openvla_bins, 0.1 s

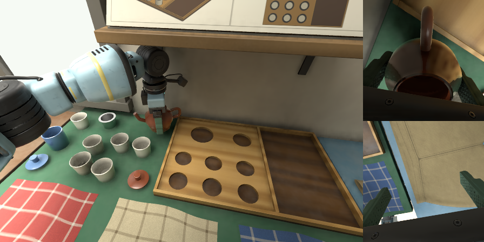R 522 105 152, 0 76 64, 98 13 -15, 110. L -75 -2 571, 1 76 65, 12 64 -76, 94. Base. Head 12 40. Camera 1204, 0 -76 -64

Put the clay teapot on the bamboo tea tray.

128 128 128 128 128 128 255 133 129 127 128 117 118 205 128 128 128 128 128
